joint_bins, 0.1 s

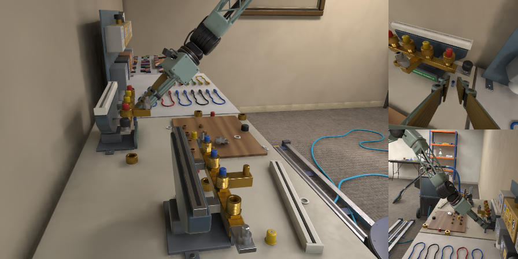R joints 22 69 71 -86 -27 58, 1156 -293 64, 72 20 -67, 27 -96 0, 24. Torso joints 191. Base. Camera 1117 659 379, -15 -91 -39, -99 16 1

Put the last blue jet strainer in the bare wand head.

128 128 128 128 128 128 35 128 128 128 128
